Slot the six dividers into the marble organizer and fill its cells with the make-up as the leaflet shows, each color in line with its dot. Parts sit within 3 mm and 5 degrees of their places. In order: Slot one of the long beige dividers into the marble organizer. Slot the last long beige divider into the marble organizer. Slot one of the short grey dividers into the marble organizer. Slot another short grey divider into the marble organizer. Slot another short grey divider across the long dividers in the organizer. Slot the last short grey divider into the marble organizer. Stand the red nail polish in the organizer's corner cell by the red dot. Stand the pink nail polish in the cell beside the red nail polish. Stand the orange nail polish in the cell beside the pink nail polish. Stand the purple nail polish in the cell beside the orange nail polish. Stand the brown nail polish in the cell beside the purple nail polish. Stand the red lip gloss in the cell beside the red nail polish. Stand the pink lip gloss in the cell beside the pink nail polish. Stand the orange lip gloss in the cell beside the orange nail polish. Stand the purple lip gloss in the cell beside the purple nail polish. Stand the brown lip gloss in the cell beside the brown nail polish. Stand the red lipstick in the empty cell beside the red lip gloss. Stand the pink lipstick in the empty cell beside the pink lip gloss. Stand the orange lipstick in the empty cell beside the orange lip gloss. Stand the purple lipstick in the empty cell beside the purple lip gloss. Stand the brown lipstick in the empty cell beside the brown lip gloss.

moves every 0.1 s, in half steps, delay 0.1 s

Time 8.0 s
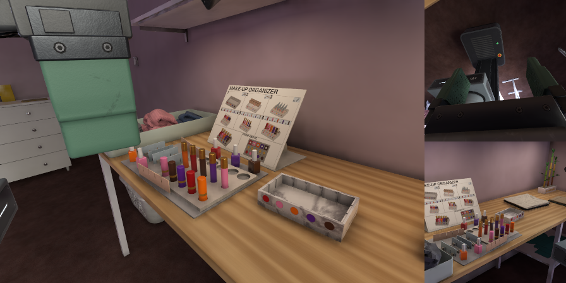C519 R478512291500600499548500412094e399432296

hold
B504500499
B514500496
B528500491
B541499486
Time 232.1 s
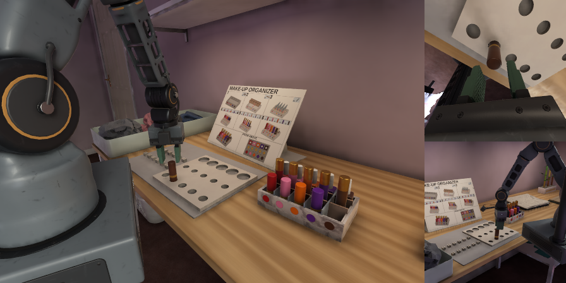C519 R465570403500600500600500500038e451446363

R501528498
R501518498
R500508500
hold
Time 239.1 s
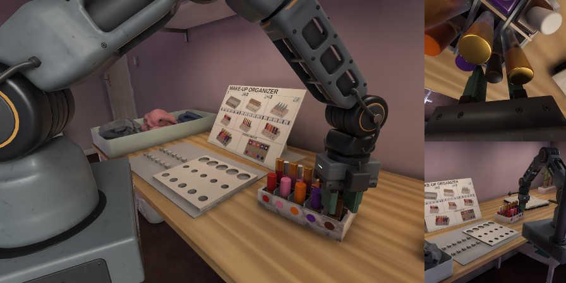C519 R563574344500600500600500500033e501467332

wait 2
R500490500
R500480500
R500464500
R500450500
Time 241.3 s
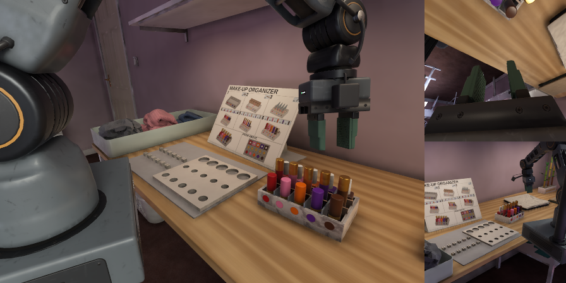C519 R552538339501598479600499500038e480446331

hold
hold
hold
hold
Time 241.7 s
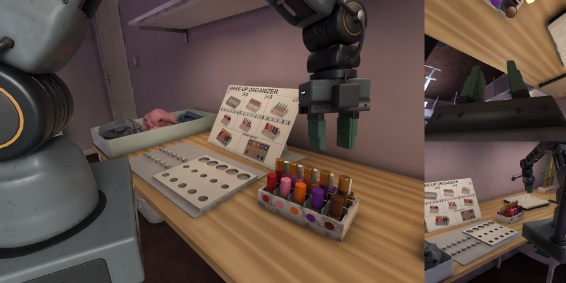C519 R552538339501598479600499500038e480446331

done
